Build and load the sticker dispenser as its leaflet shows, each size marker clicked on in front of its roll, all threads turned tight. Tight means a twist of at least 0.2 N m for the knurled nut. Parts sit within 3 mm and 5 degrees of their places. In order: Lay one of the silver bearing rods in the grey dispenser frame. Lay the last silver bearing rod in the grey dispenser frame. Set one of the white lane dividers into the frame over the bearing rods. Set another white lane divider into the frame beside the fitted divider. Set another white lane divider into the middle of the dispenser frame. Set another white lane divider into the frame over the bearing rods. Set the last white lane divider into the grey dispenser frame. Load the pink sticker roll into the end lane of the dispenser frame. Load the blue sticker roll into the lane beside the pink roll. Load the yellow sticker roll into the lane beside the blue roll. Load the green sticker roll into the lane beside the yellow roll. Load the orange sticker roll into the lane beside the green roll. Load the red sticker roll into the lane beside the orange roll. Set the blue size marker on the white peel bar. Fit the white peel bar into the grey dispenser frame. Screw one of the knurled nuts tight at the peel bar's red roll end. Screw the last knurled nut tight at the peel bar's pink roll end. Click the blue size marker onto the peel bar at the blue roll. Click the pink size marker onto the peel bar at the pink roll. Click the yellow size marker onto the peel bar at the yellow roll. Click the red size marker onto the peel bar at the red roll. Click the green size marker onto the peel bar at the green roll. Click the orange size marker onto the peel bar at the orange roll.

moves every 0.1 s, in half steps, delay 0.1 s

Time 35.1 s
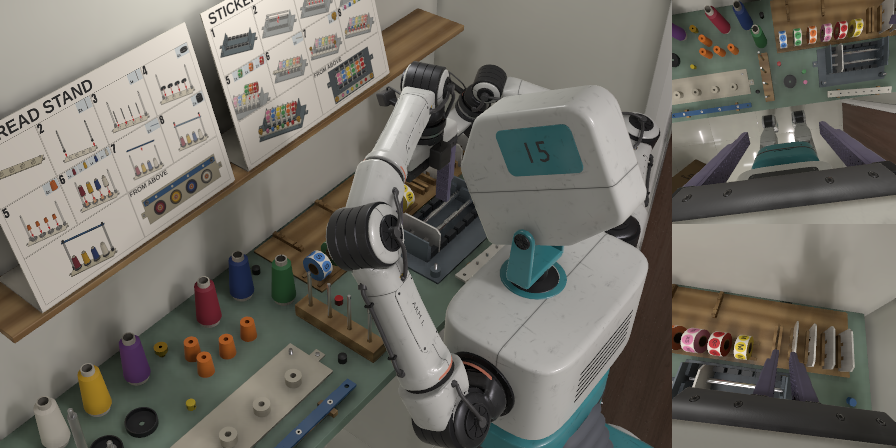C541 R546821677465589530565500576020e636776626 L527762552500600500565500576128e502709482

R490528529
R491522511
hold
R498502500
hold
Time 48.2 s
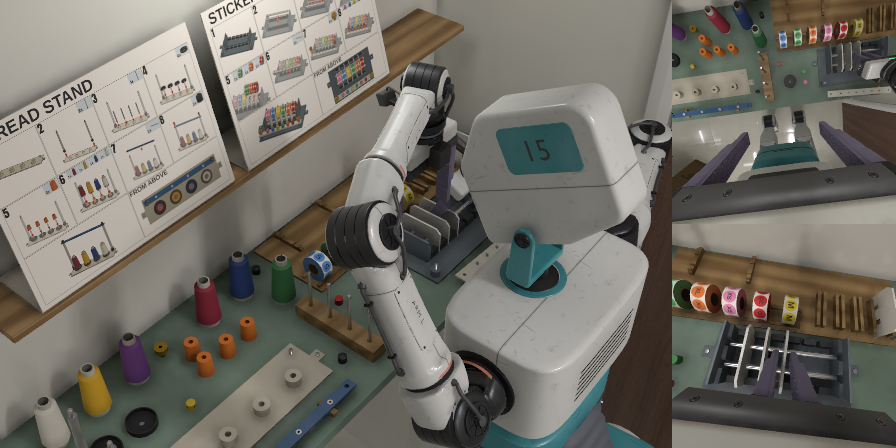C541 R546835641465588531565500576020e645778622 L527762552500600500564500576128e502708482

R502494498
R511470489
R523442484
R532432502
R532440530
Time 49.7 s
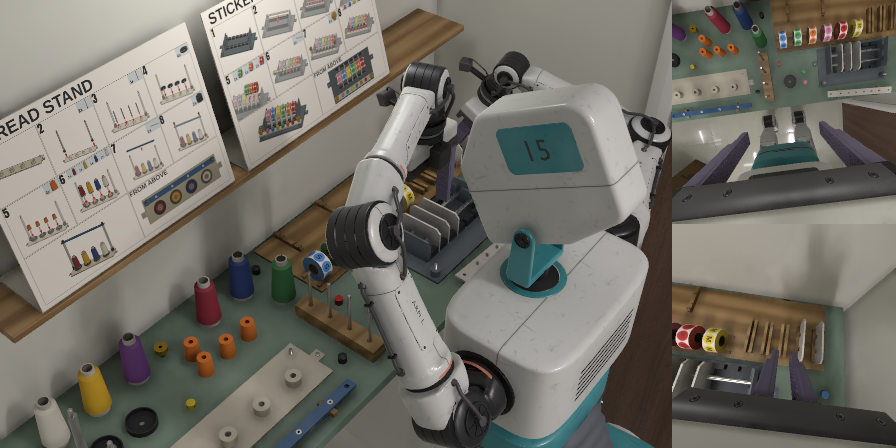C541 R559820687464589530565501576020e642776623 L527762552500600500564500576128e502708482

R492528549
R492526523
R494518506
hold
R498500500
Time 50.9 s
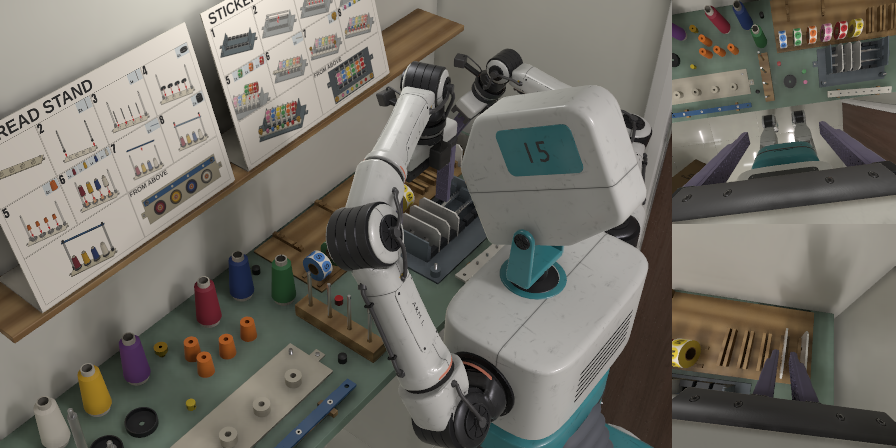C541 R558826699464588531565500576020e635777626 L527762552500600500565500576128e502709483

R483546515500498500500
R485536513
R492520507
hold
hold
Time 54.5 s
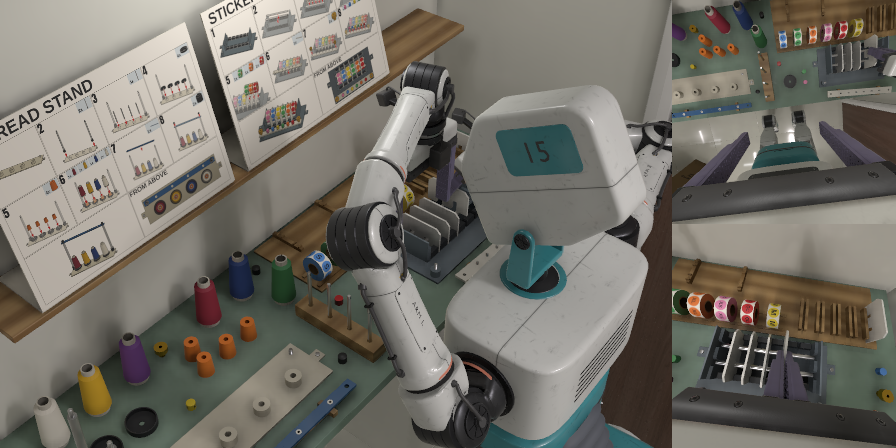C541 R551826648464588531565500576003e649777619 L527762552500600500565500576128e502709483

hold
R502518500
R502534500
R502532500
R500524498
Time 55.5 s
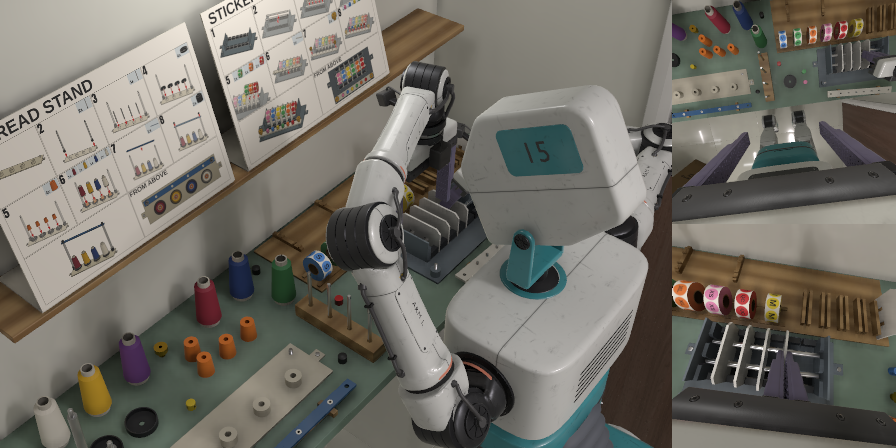C541 R551835648464588531565500576003e650778619 L527762552500600500564500576128e502709483

R500502500500500498517
hold
R500502500500500500500
hold
hold
hold
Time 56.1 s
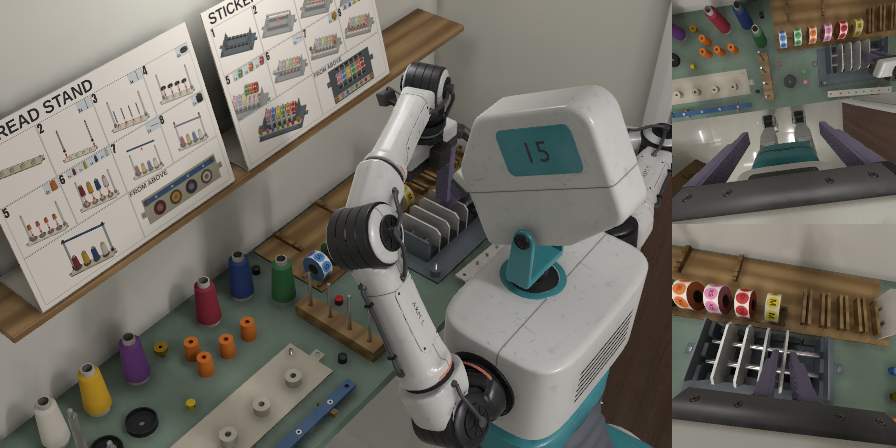C541 R551835648464588531565500576020e650778619 L527762552500600500565500576128e502709483

R508482493
R519454485
R527434492
R533434518
R530452552
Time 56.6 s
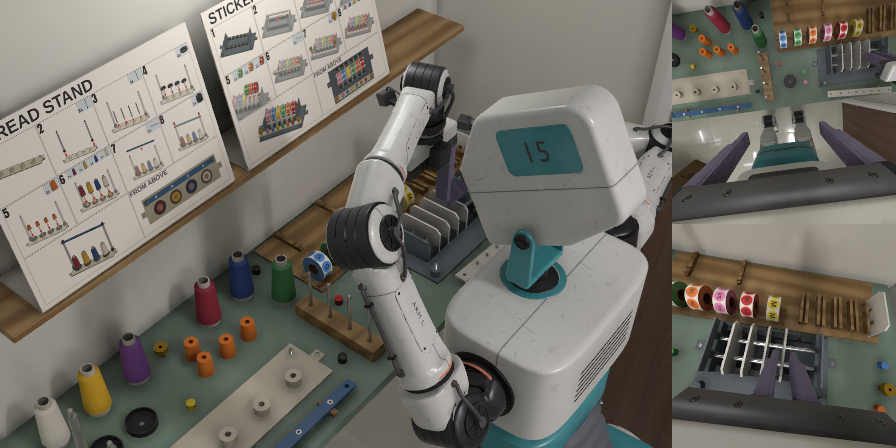C541 R555827646464588531565500576020e653776617 L527762552500600500564500576128e502709483

R523478587
R518494605
R518498609
R518498609
R518498611e469494518 Le500500502
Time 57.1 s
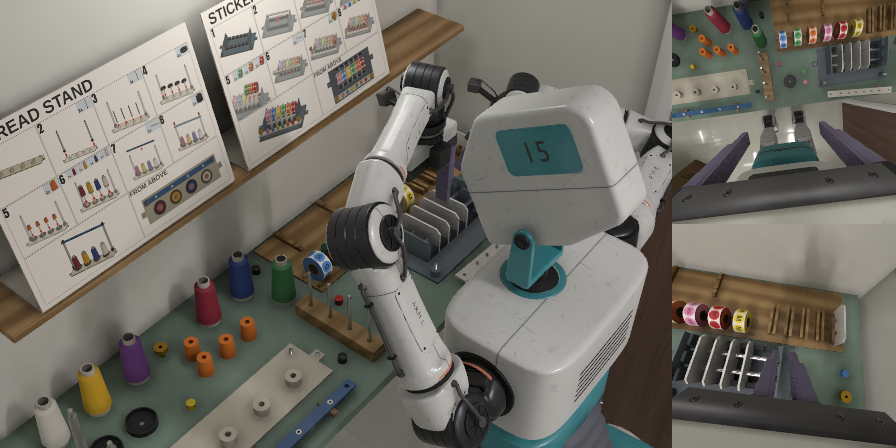C541 R562820671464589530565500576020e651776619 L527762552500600500565500576128e502709483

R518498611
R519496613
R514506603
R505518590
R497528566
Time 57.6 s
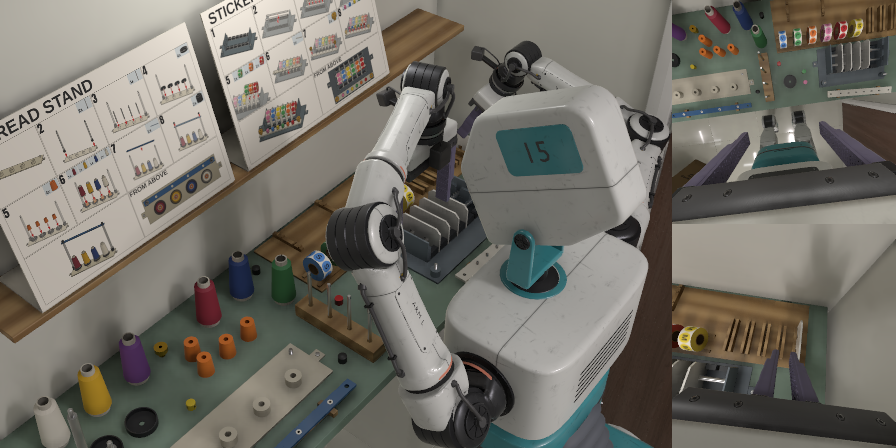C541 R566820698464589529565501576020e641775624 L527762552500600500565500576128e502709483

R491530539
R491522517
R496512504
hold
hold
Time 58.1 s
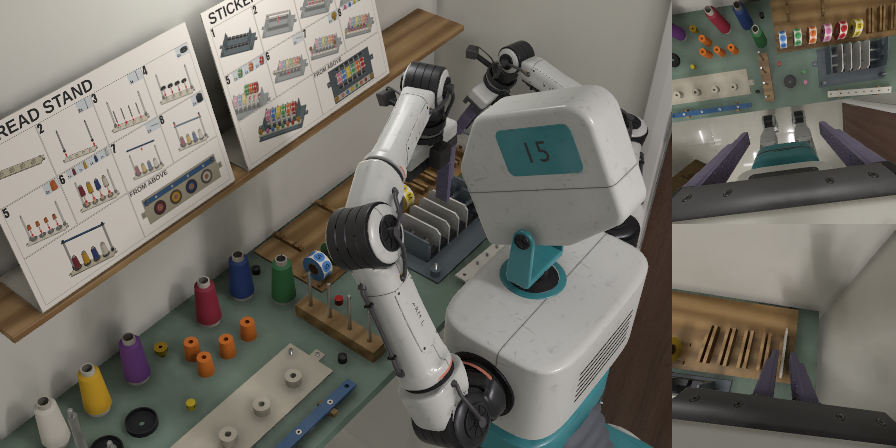C541 R565826707464588530565500576020e633776627 L527762552500600500564500576128e502709483

hold
hold
R490520507
R483538513
R481544515
R485536513500500502500
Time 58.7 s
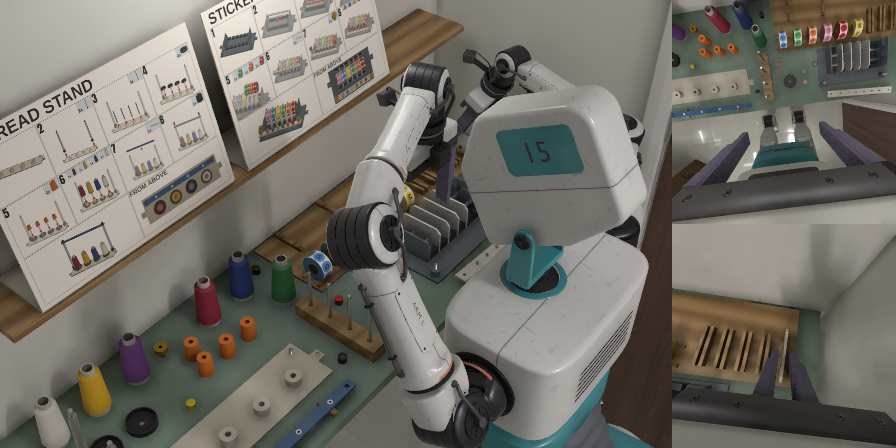C541 R563830709465588530565500576020e631778627 L527762552500600500564500576128e502709483

R492522507
hold
hold
hold
R500500500500500500480
hold
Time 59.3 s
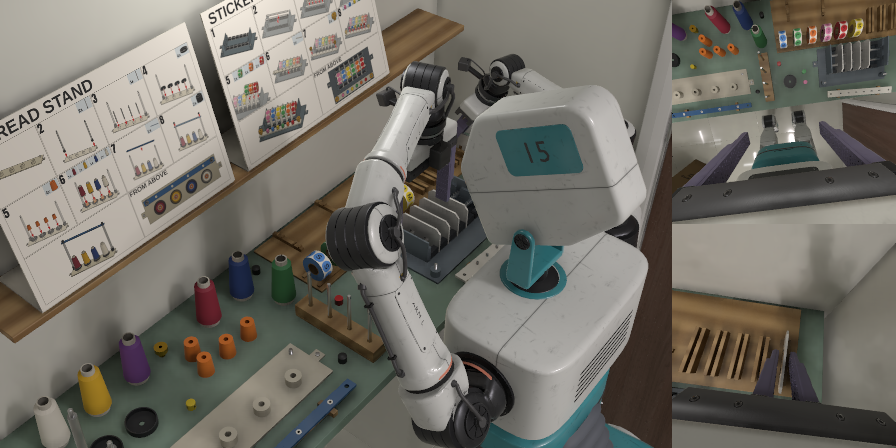C541 R561835710464588530565500576020e628779628 L527762552500600500564500576128e502709483

hold
hold
hold
hold
R498484496
R497456490
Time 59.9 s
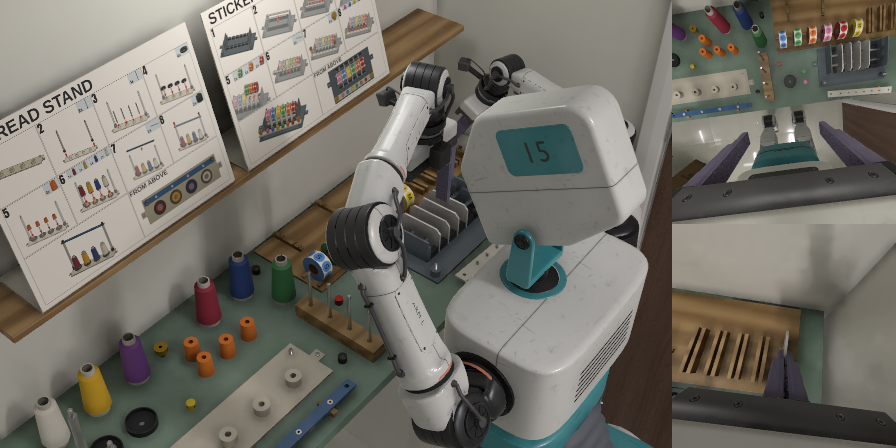C541 R561835710464588530565500576003e628779628 L527762552500600500565500576128e502709483

R494442468
R485448439
R488458425
R488462417
R487462413
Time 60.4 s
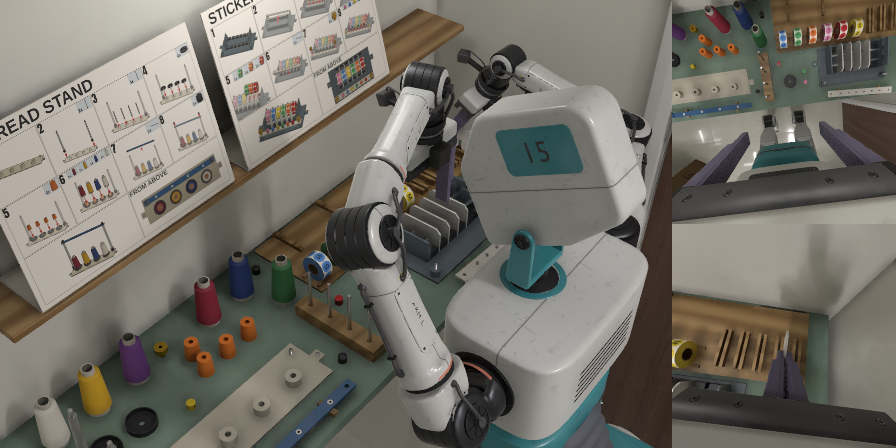C541 R559822697464588531565500576003e638776625 L527762552500600500564500576128e502709483

R491464408
R495472406
R499484402
R498498400
R499514402
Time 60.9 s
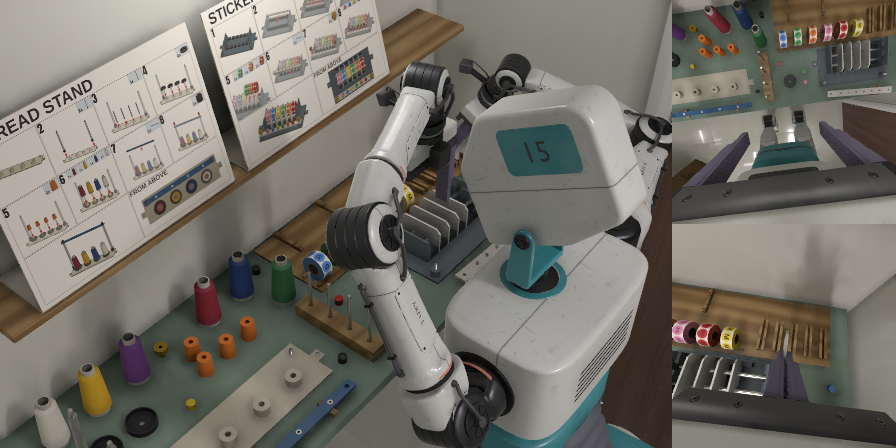C541 R557815671464588531565500576003e649775620 L527762552500600500564500576128e502709483

R498530416498500498500
R497546438
R499550464
R501540486
R500524496
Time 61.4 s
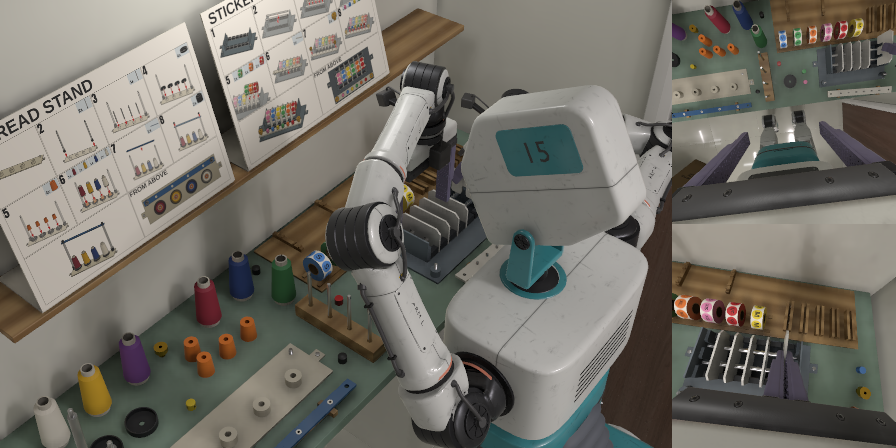C541 R557823655465588531565499576003e653776617 L527762552500600500565500576128e502709483

hold
R500502500
hold
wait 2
R500516500
R502532500
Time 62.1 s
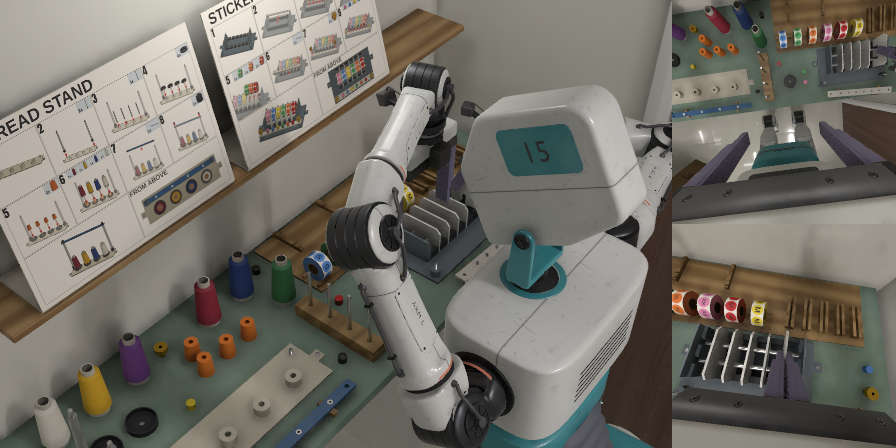C541 R557827654464588531565500576003e653777617 L527762552500600500564500576128e502709483

R502534500
R502526500
R500520500
R500518500
hold
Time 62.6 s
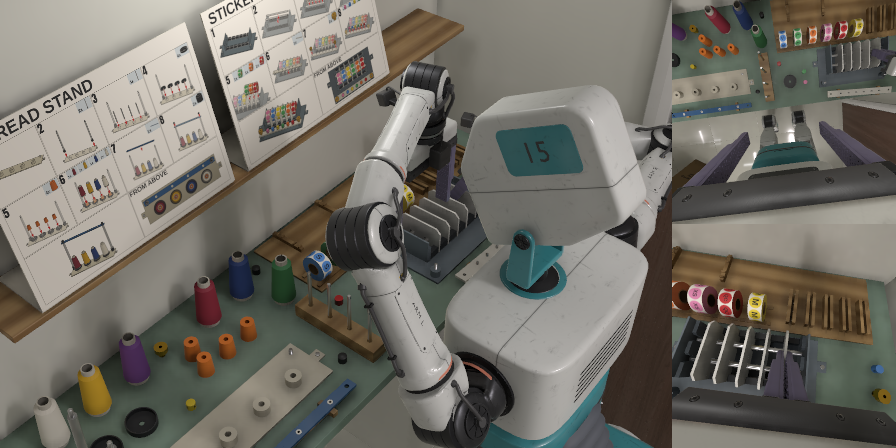C541 R557834654464588531565500576003e654777616 L527762552500600500564500576128e502709483

R500502500
hold
hold
R500502500500500500517
hold
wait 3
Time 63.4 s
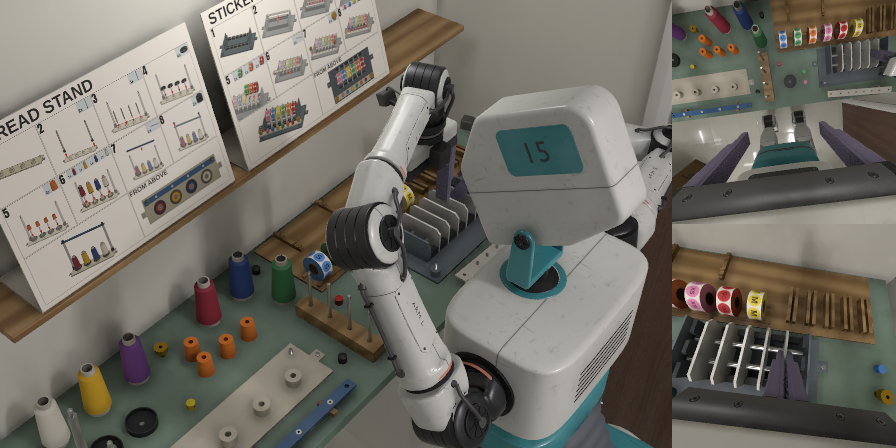C541 R557835654464588531565500576017e654777616 L527762552500600500564500576128e502709483

hold
R506484496
R519454485
R520434476500496498500
R512434473502488494500
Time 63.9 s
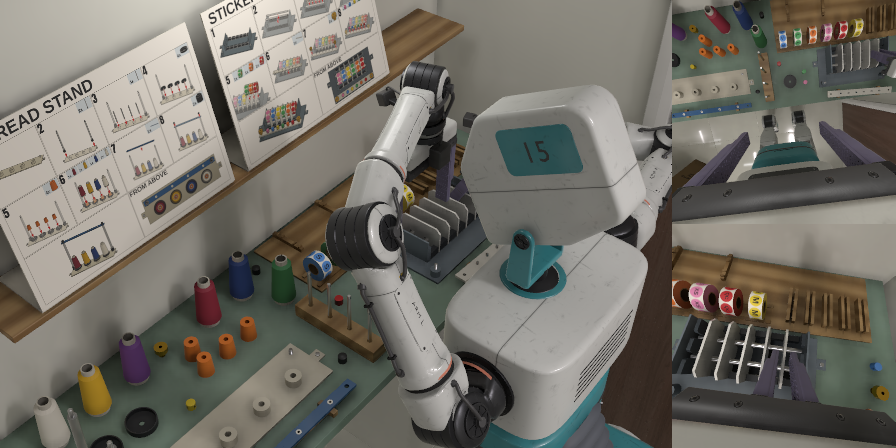C541 R559831653464588531565500576020e656777615 L527762552500600500564500576128e502709483

R492452475503478490500
R471478482503472488500
R459496487505468486500
R457500489505466484500e446492532 Le500500500
R457498489505466484500
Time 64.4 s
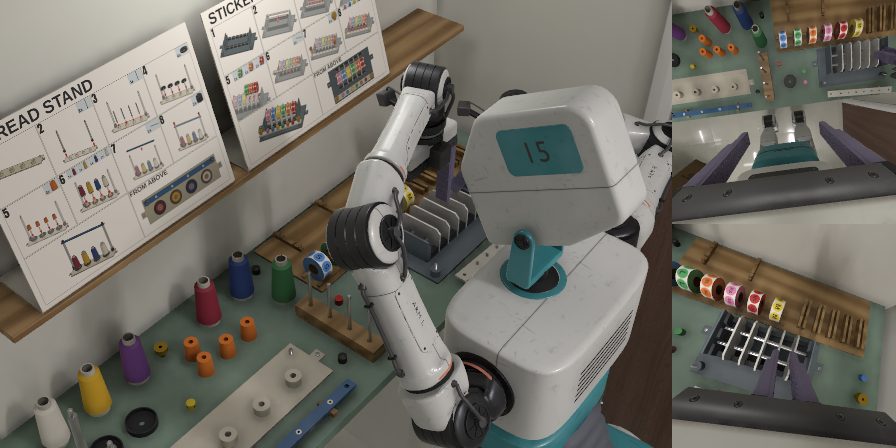C541 R555821647467591526547492588020e650776619 L527762552500600500564500576128e502709483

R457498489505466486500
R459502487505466486500
R459500487505466484500
R457498489505466486500
R457498489505466486500
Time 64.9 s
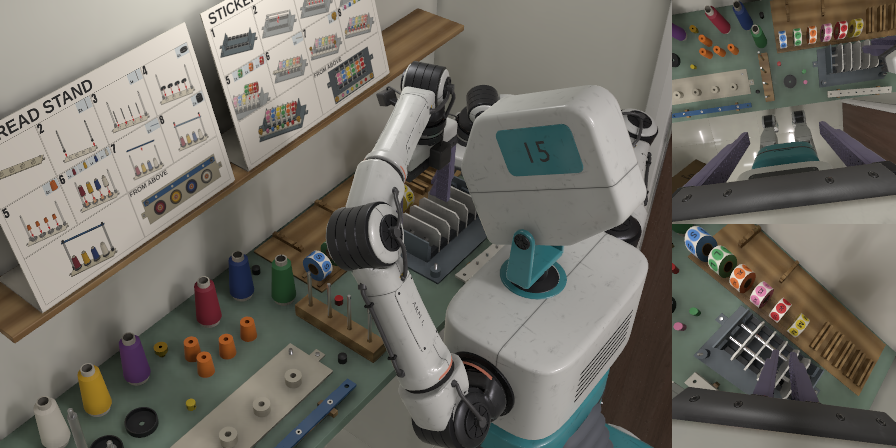C541 R544820644473594521515483597020e635774626 L527762552500600500565500576128e502709483

R457500487505466486500
R455498487503466488500
R457498489501466490500
R457498489501464490500
R457498487501464488500
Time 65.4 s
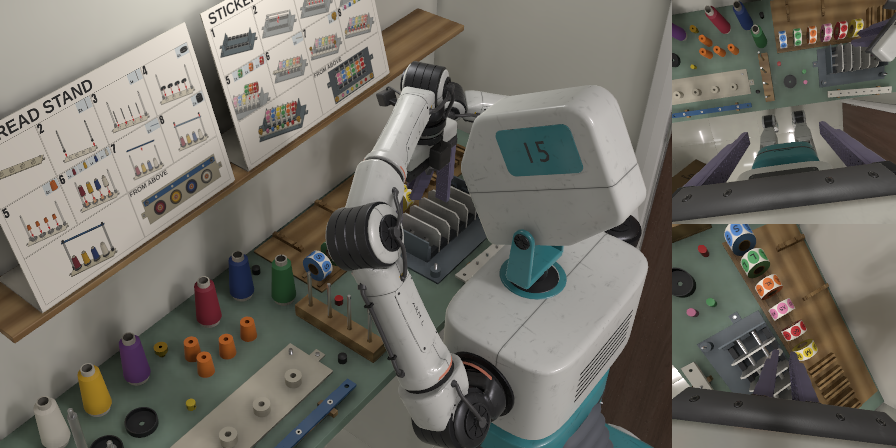C541 R532820640479597516480480596020e619772629 L527762552500600500564500576128e502709483

R457498487501464490500
R459498489501464490500e448486498
R459498489501466490500
R457498487499466490500
R457498487499464490500
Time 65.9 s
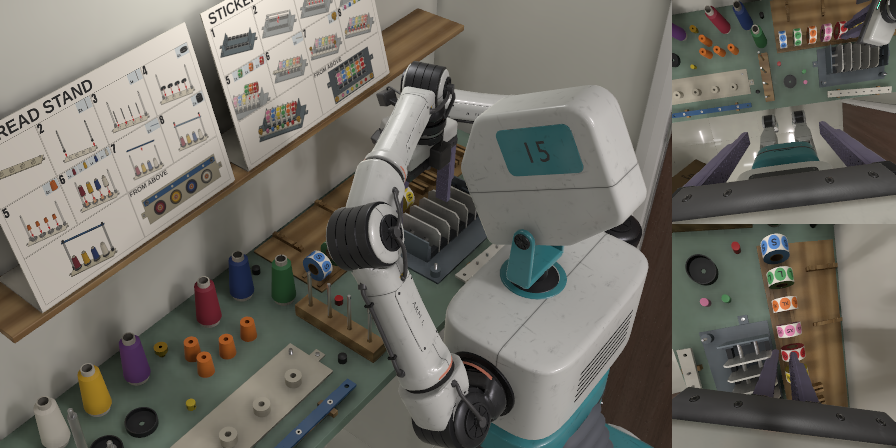C541 R520819637486598510447484583020e603770629 L527762552500600500565500576128e502709483

R461508491501466490500
R465522495501472492500
R474532496500480494500
R486532499
R496524502
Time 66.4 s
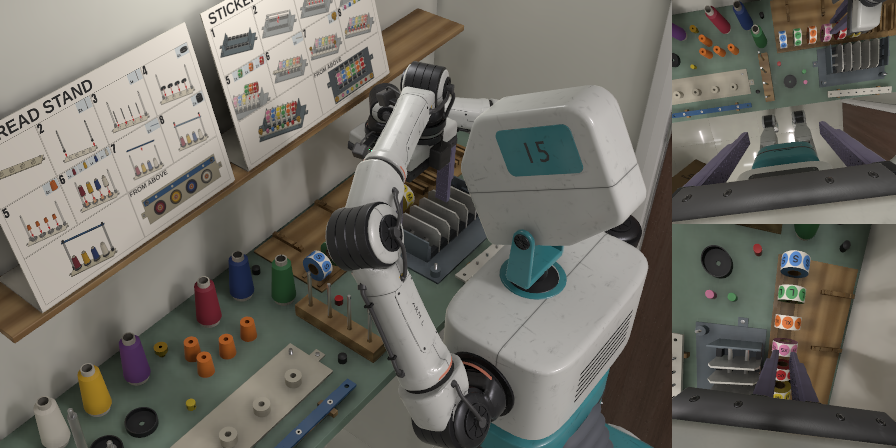C541 R510823635492599506425490565020e589770627 L527762552500600500565500576128e502709483

R500512502
hold
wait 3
R500500500500500500540
R500500500500500500540
R500500500500500500540
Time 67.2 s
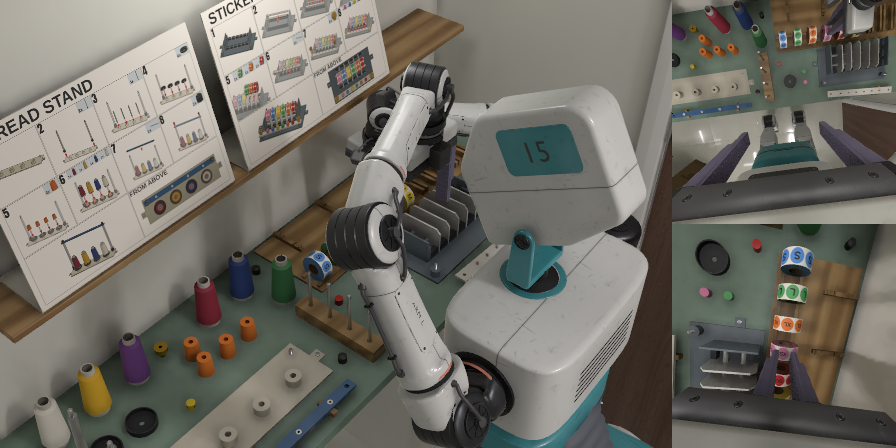C541 R510827635492599506424490565020e589771627 L527762552500600500564500576128e502709483

R500500500500500500540
R500500500500500500538
hold
hold
hold
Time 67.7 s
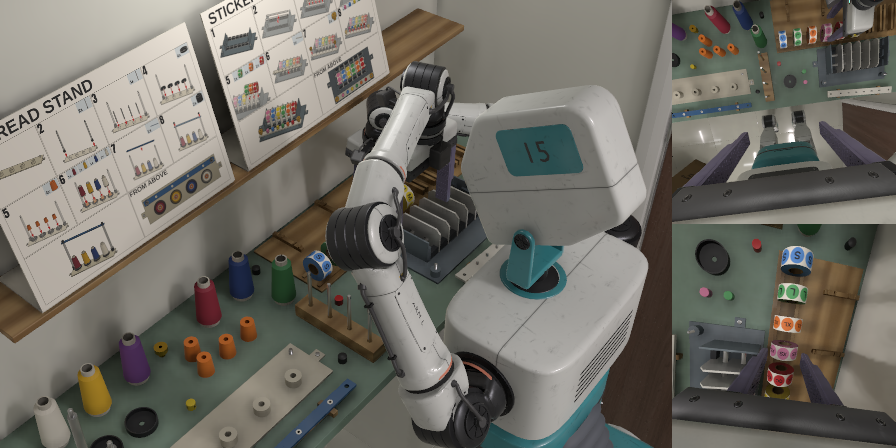C541 R510827635492599506424490565060e589771627 L527762552500600500564500576128e502709483

hold
hold
R498514500
R496540500
R494556500
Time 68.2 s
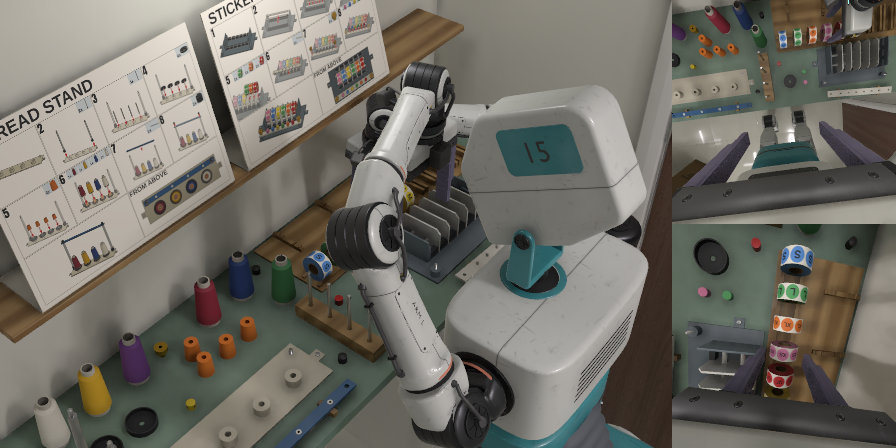C541 R509830635492599506424490565068e589773627 L527762552500600500564500576128e502709483

R496556502502500500500
R498540502
R498518502
hold
hold
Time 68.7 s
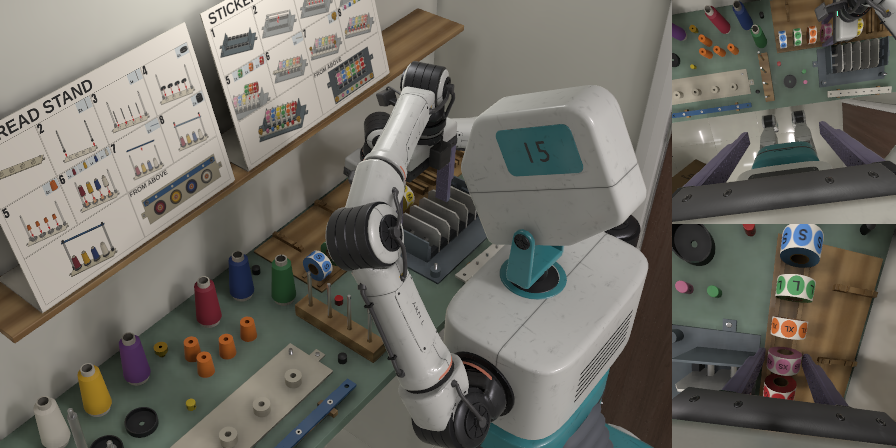C541 R508839635492599507424489565068e589777627 L527762552500600500564500576128e502709483

R500498500500500500496
hold
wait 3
R500500500500500500496
hold
R500500500500500500496
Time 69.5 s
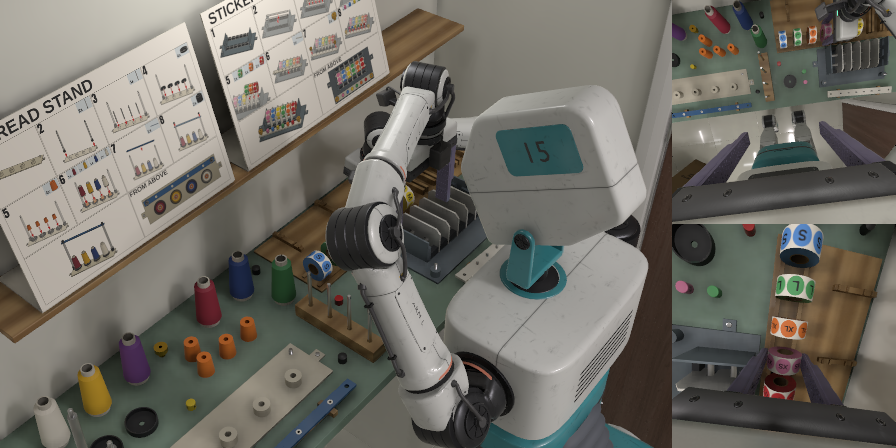C541 R508839635492599507424489565060e589777627 L527762552500600500564500576128e502709483

hold
R500500500500500500496
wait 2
R500494500
R504462498
R510426495498500498500
R527406488496500496500
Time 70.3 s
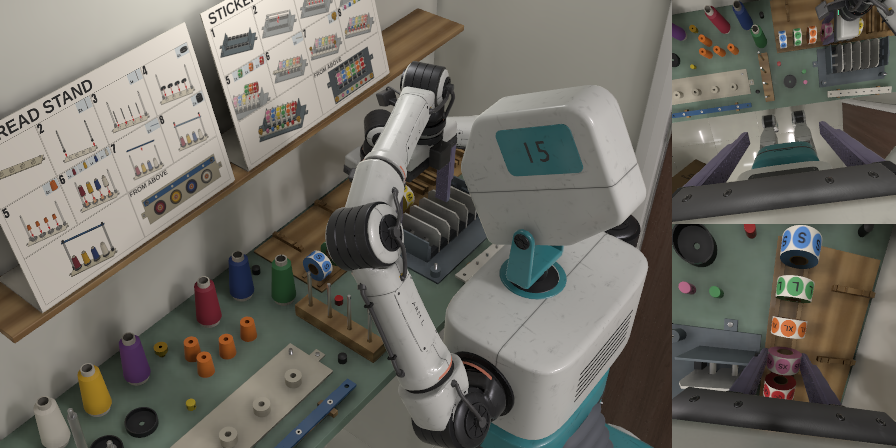C541 R509836635492599507424489565057e589775627 L527762552500600500564500576128e502709483

R546406478493500492500
R570428467493500492500
R585458459493500492500
R585496461493500492500
R572524468493500492500
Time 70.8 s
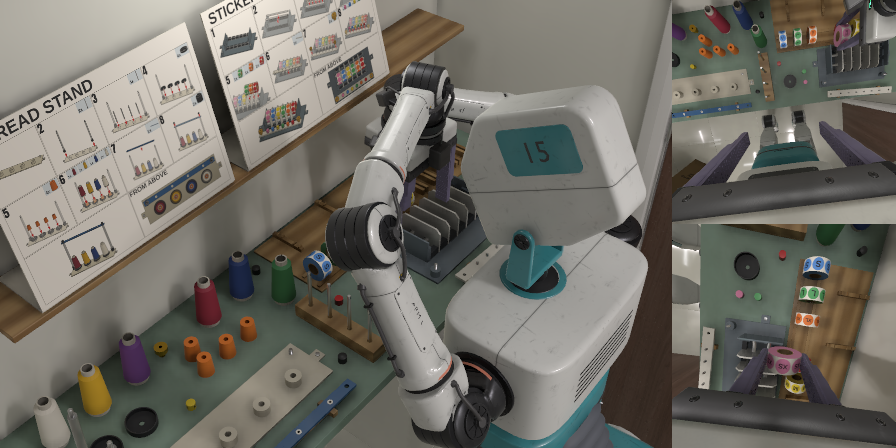C541 R523815628496600503424495565057e598768628 L527762552500600500564500576128e502709483

R543536481496500494500
R515534493e512504501
R502520498e502498500
R500506500e500500500
hold
